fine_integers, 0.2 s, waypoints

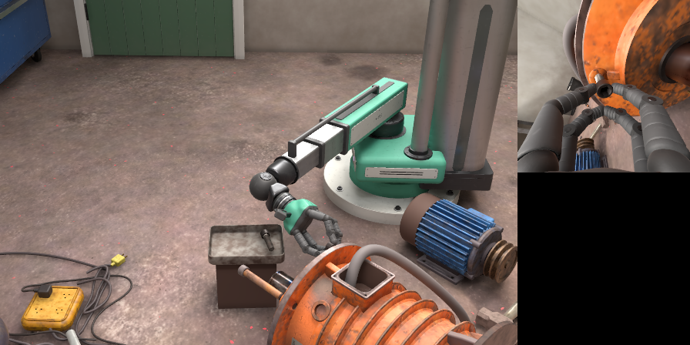R 252 732 285, -71 67 -23, 50 24 -83, 17, tips 19 -15 145, 18 18 147, -18 5 143, -18 -5 143. Camera 349 1907 1184, 6 -86 -51, -100 -6 -1
25165,73163,28535,-14115,-11351,1955,1672,1923,-1515,14517,1842,1757,14732,-1842,505,14261,-1842,-487,14273

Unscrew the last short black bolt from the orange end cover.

25686,73482,27755,-11353,-14399,-1186,196,1825,669,13428,1892,-2006,12581,-1842,-1861,12742,-1842,1882,12749
